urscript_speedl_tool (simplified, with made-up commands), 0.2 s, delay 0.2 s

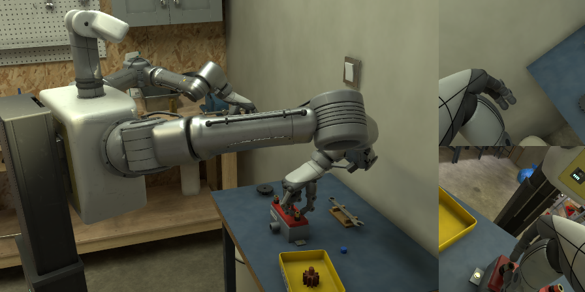R 190 612 1013, -7 100 -2, -97 -7 -24, 8, tips 17 34 122, 18 67 124, 7 49 68, -11 46 60. L 67 510 1415, 0 100 0, -96 0 -27, 69, tips 12 -8 134, 25 -93 136, 7 -93 135, -11 -43 71. Base. Camera 692, -1 37 93, 100 4 0

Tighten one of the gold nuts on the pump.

right: speedl(in_tool([0.000, 0.008, -0.112, 0.00, 0.00, 0.00]), a=5)
right: rq_move(231)
right: set_thumb([0.000, 0.000, 0.000])
right: set_index([0.000, 0.000, 0.000])
right: set_middle([0.000, 0.003, 0.017])
right: set_ring([0.000, -0.010, 0.018])
left: speedl(in_tool([0.000, 0.000, 0.000, 0.00, 0.00, 0.00]), a=5)
left: rq_move(86)
left: set_thumb([0.000, 0.000, 0.000])
left: set_index([0.000, 0.000, 0.000])
left: set_middle([0.000, 0.000, 0.000])
left: set_ring([0.000, 0.000, 0.000])
set_base([0.000, 0.000, 0.00])
